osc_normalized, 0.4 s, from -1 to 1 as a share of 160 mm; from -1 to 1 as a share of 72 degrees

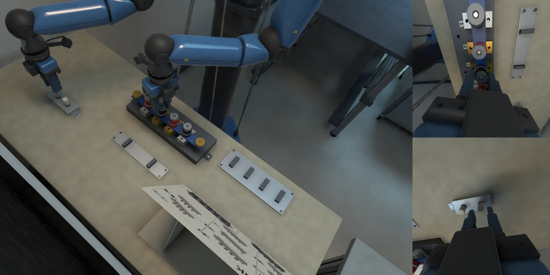R 395 -428 876, 0 0 -100, -25 -97 0, 29. L 318 -70 909, 0 0 -100, 88 -48 0, 31. Base. Camera 787 203 1588, -53 -12 -84, -41 90 13

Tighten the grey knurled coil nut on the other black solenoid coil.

[0.000, 0.000, 0.000, 0.000, 0.000, 0.000, 0.39, 0.002, -0.002, 0.004, -0.002, -0.002, 0.657, 0.69, 0.000, 0.000, 0.000]
